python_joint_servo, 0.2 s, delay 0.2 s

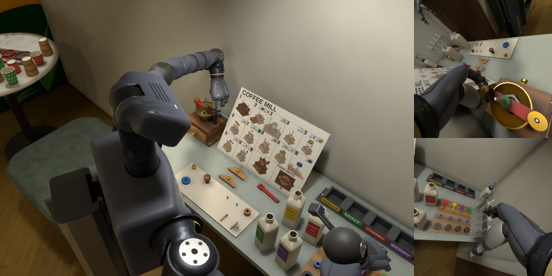R joints 77 85 -60 131 -106 78 -133, 441 -330 1139, 0 0 -100, 100 0 0, 96, tips 15 -12 123, 21 106 124, 4 106 125, -13 107 122, -28 104 102. L joints 80 60 -95 40 126 -101 -127, 480 528 966, -1 -1 -100, 28 96 -1, 20, tips 15 -31 124, 24 -65 125, 7 -66 125, -10 -43 56, -22 -42 51. Torso joints 757. Base. Camera -23 -544 1939, 28 66 -70, 91 -41 -1
right.servo_j([1.344, 1.478, -1.039, 2.289, -1.850, 1.367, -2.323])
right.gripper.move(0.096)
right.move_thumb(0.015, -0.012, 0.123)
right.move_index(0.021, 0.106, 0.124)
right.move_middle(0.004, 0.106, 0.125)
right.move_ring(-0.013, 0.107, 0.122)
right.move_little(-0.028, 0.104, 0.102)
left.servo_j([1.396, 1.052, -1.649, 0.704, 2.207, -1.765, -2.219])
left.gripper.move(0.020)
left.move_thumb(0.015, -0.031, 0.124)
left.move_index(0.024, -0.065, 0.125)
left.move_middle(0.007, -0.066, 0.125)
left.move_ring(-0.010, -0.043, 0.056)
left.move_little(-0.022, -0.042, 0.051)
torso.move(0.757)
base.move(0.000, 0.000, 0.000)

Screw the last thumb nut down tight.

right.servo_j([1.343, 1.479, -1.039, 2.287, -1.850, 1.365, -2.324])
left.servo_j([1.321, 1.338, -1.565, 1.111, 2.291, -1.276, -1.561])
left.gripper.move(0.027)
left.move_thumb(0.015, -0.027, 0.124)
left.move_index(0.024, -0.068, 0.125)
left.move_middle(0.007, -0.069, 0.125)
left.move_little(-0.021, -0.042, 0.051)
